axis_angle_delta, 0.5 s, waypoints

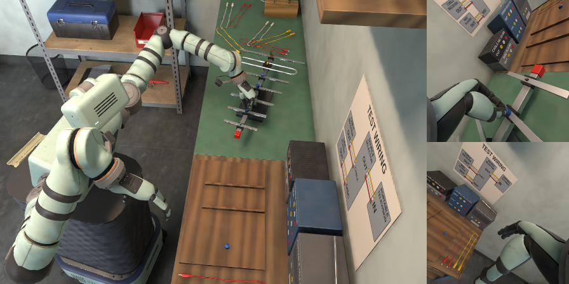R 483 -266 454, 0 0 -100, 100 0 0, 81, tips 13 -10 103, 18 89 104, 3 90 105. L 547 439 126, 0 1 -100, -95 31 0, 0, tips 12 -34 104, 14 -43 105, 5 -36 59. Base. Camera 747 -603 1134, -20 62 -76, 95 31 -1

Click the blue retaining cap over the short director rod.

right position: 0.1 0.2 0.0; thumb: 0.0 0.0 0.0; index: 0.0 0.0 0.0
left position: 0.2 -0.8 0.2; rotation: -0.96 0.28 -0.08 0.5; thumb: 0.1 -0.7 -0.3; index: 0.1 0.7 -0.3; middle: 0.0 0.0 0.0
base: 0.0 0.0 0.0
